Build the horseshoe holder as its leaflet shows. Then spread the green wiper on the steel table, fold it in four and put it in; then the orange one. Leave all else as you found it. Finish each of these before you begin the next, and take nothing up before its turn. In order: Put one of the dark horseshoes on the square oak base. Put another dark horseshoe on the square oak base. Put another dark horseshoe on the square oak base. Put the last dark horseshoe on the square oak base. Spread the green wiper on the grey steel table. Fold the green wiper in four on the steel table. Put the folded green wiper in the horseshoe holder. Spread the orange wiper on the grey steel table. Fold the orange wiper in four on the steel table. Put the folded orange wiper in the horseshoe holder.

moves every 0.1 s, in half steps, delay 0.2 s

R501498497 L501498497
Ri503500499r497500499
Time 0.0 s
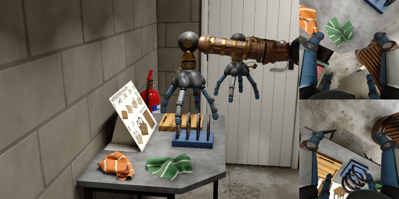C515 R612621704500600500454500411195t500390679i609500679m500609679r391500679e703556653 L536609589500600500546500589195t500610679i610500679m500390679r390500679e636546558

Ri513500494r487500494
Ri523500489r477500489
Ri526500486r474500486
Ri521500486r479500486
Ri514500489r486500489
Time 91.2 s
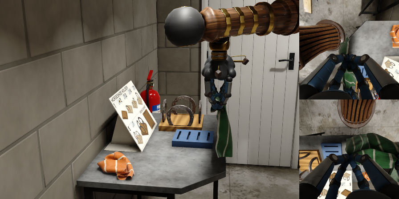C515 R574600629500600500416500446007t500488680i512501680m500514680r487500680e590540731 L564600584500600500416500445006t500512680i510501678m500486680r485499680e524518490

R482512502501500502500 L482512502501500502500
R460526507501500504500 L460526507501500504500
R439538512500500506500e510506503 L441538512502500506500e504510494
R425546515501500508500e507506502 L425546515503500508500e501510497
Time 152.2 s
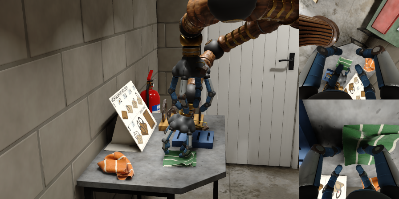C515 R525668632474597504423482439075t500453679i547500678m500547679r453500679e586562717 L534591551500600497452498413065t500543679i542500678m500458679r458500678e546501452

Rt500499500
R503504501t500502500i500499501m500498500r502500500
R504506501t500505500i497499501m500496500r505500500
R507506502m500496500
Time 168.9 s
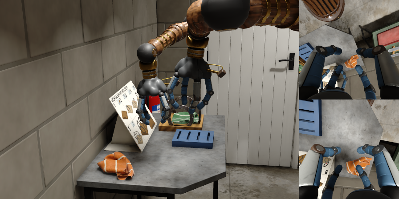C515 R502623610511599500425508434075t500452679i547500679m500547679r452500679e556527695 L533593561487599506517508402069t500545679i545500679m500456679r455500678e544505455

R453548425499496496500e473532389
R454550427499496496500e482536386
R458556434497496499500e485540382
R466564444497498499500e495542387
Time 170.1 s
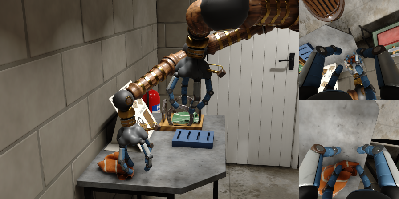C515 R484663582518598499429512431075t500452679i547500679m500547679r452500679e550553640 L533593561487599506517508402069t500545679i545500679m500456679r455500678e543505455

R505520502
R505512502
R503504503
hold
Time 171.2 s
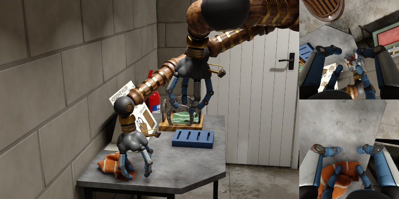C515 R484668582517599500429512430075t500452679i547500679m500547679r454499678e552557636 L533593561488599506517508402069t500545679i545500679m500456679r455500678e543505455

hold
hold
R504502501t500505500i496500500m500496500r502501501
R504504501i495500500m500495500r504501500
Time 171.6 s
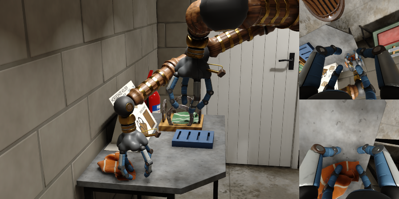C515 R484668582517599500429512430075t500452679i547500679m500547679r454500679e552557636 L533593562488599506517508402069t500545679i545500679m500456679r455500678e543506455

R507504502t500505500m500495500r505501500
Rt500505500i495500500m500496500r504501500
Rt500505500i495500500m500496500r503501501
Rt500505500i495500500m499496501r503501501
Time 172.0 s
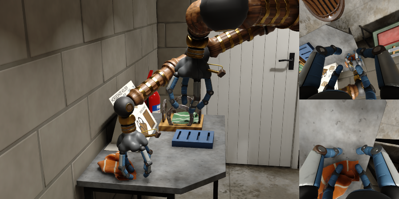C515 R484669582516599500429512430064t500458679i543500679m500541678r459500678e552557636 L533593562487599506517508402069t500545679i545500679m500456679r455500678e543506455

R506502500t500505500i495500500m499497501r503500501
Rt500505500i495500500m500496501r503500501
R509502501t500505500i495500500m500496500r503501501
Rt500505500i495500500m500496500r503501501
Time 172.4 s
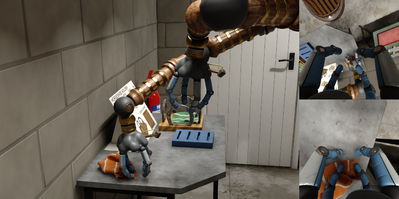C515 R484669582517599500429512430052t500464679i537500679m500536678r464499678e552557636 L533593562487599506517508402069t500545679i545500679m500456679r455500678e543506455

R507502502t500505500i495500500m500496501r503501501
Rt500505500i495500500m500497501r503500501
Rt500505500i495500500m500496501r503500501
R507502502t500505500i495500500m500496500r503500501
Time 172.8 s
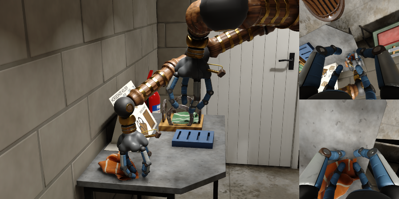C515 R484669582517599500429512430040t500471679i531500679m500530678r470500678e552557636 L533593562487599506517508402069t500545679i545500679m500456679r455500678e543506455

Rt500505500i495500500m500496500r503501501
R507502502t500505500i495500500m499496501r503501501
Rt500505500i495500500m499496501r503501501
R506502500t500505500i495500500m499496501r503501501
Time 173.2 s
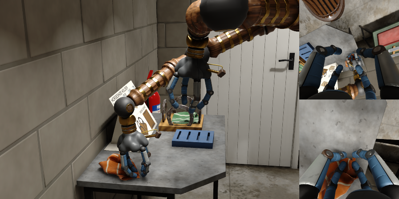C515 R484669582517599500429512430028t500477679i526500679m501525678r476499678e552557636 L533593562487599506517508402069t500545679i545500679m500456679r455500678e543506455

Rt500505500i494500500m500496500r504501501e501498478
Rt500505500i494500500m500495500r504501501
Rt500506499i494500499m499495500r504502500
R507504502t500506500i494500500m499495500r505502500
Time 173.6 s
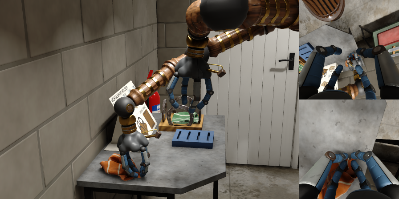C515 R484669582517599500429512430017t500483679i520500679m501520679r480498679e552557636 L533593562487599506517508402069t500545679i545500679m500456679r455500678e543506455

Rt500505500i494500500m498500500r505503500
R510504503t500505500i494500500r505503500
Rt500506499i493500499r506503500
Rt500507499i493499499r506502500
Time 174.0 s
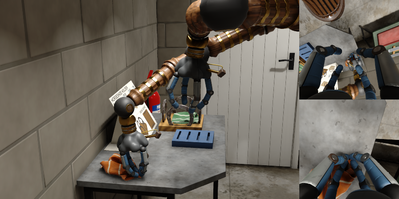C515 R484669582517599500429512430009t500489680i514500680m501517679r485497679e552556635 L533593562487599506517508402069t500545679i545500679m500456679r455500678e543506455

Rt500508500i491499500r501502499
Ri490498499
Rt500507498i489498497m499496498r507501497
Rt500510493i485498490m500489495r514501494
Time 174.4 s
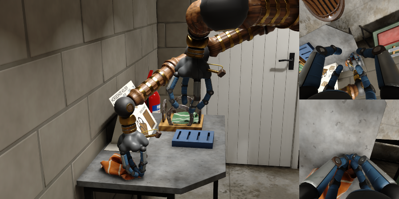C515 R484669582517599500429512430006t500493682i511502683m501519679r486499680e552556636 L533593562487599506517508402069t500545679i545500679m500456679r455500678e543506455

Rt500515490i478497485m500482491r521500490
R505506502t500517489i475497483m500481489r522500487
Ri476497485m499482490
hold
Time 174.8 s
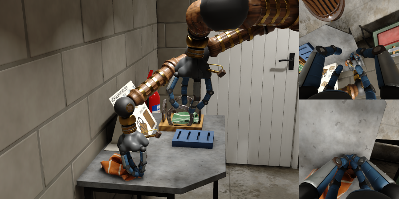C515 R484669582517599500429512430003t500493681i510503682m501516678r488500680e552556636 L533593562488599506517508402069t500545679i545500679m500456679r455500678e543506455

R507504502
R507502502
R507500502
R507498502
R505492502
R505484502
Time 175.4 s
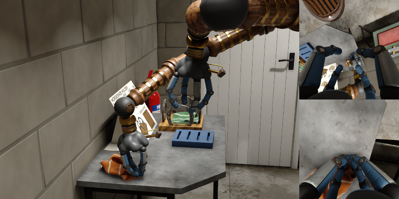C515 R484669582517599500429512430003t500493681i510503682m501516678r488500680e552556636 L533593562488599506517508402069t500545679i545500679m500456679r455500678e543506455

R507468502501502502500t500515492i479497488m499486492r519500490
R511450501500504506500t500511494i485497491m499491495r513500493
R515438501499506511500t500509495i487496493m498493497r512500494
R520434504501510515500t500510494i485496492m498492496r513500493e488458570
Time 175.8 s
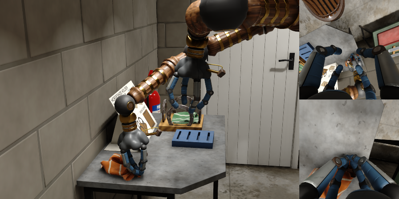C515 R485666582516599500429512431002t500494681i510504682m502515678r488500680e551555640 L533593562488599506517508402069t500545679i545500679m500456679r455500678e543505455

R525432504501512516500t500512494i483497491m499490495r515500492e488450565
R527426510501510515500t500513493i481497490m499488494r517500491
R527416516499506511500t500514492i479497488m499486492r519500489
R524408528499504504500t500516491i477497486m499485491r520500488e498448556
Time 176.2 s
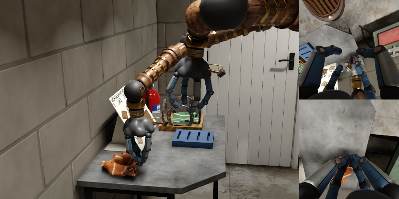C515 R488652582505600500423504436003t500493681i510503682m501516678r488500680e548545657 L533593562488599506517508402069t500545679i545500679m500456679r455500678e543506455

R520408535500502500500t500517490i476496485m498483490r522500487
R519416549
R519428561
R520440576e519466569
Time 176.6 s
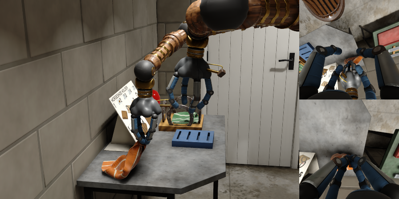C515 R493633587499600500421499439002t500494681i509504682m502515678r488500680e548533672 L533593562488599506517508402069t500545679i545500679m500456679r455500678e543506455

R521456586e525470574
R521482592e528482571
R522510594
R517520581t500515492i479496488m498486492r519500489
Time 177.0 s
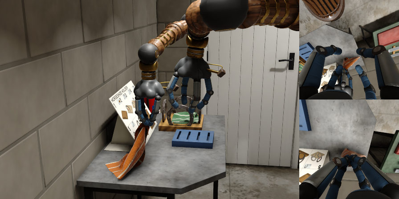C515 R497620603499600500421499439002t500494681i509504682m502515678r488500680e553525689 L533593562488599506517508402069t500545679i545500679m500456679r455500678e543505455

R514520561t500511494i484496491m498491495r514500492
R510512535t500510495i485496492m498492496r513500493
R505504513i486496493m498493496r512500494
R503500501t500510495
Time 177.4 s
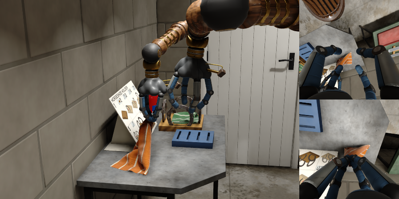C515 R501623620500600500421499438002t500494681i510504682m502515678r488500680e560526702 L533593562488599506517508402069t500545679i545500679m500456679r455500678e543506455

hold
Rt500511494i484497491m499490495r515499492
Rt500513493i482497490m499489494r516499491
R503498503t500514492i480497488m499487493r518499490
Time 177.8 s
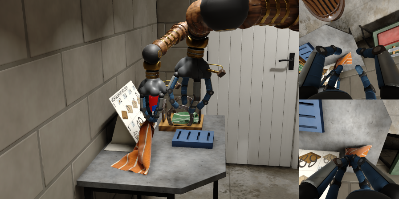C515 R501624622500600500421500439003t500493682i510503682m501516678r487501681e561526703 L533593562488599506517508402069t500545679i545500679m500456679r455500678e543506455

R504498505t500511494i484496491m498491495r514499492
R504498505t500509495i486496493m498493497r512499494
Rm499493496
hold
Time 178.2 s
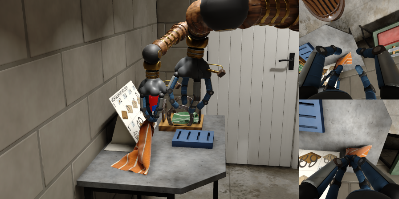C515 R501624622500600500421500439002t500494681i510504682m501516678r488501680e561526704 L533593562488599506517508402069t500545679i545500679m500456679r455500678e543506455

Rt500512494i483496491m499490495r515499492
Rt500513493i482497490m499489494r516499491
Rt500514492i480496488m499487493r518499489
Rt500513493i482496490m499489494r516500491
Rt500510495i486496493m499493496r512500493
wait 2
Ri484496492m499491496r514499493
Rt500511494i483496491m499490495r515499492
Rt500513493i482496490m499488494r517499491
Rt500514492i480496488m499487493r518499489
Rt500511494i484496491m499491495r514500492
Rt500510495i486496493m499493497r512500494
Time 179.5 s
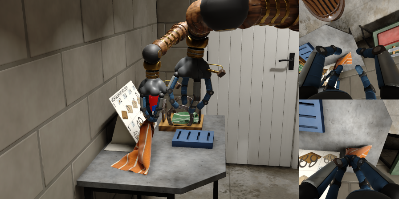C515 R501624622500600500421500439003t500493682i510504683m501516679r487501681e561526704 L533593562488599506517508402069t500545679i545500679m500456679r455500678e543506455

hold
Rm499493496
Rt500512494i483496491m499490495r515499492
Rt500513493i482496490m499489494r516499491
Rt500514493i480496489m499488493r518499490
R503502509496500501500t500513493i482496490m499489494r517500491e504502507
R506510519488500502500t500510495i486496493m499492496r513500493e520512527
R512518534479500501500
R515524545471500501500i485496493
R517526551466500501500t500511494i484496492m499491495r514499492
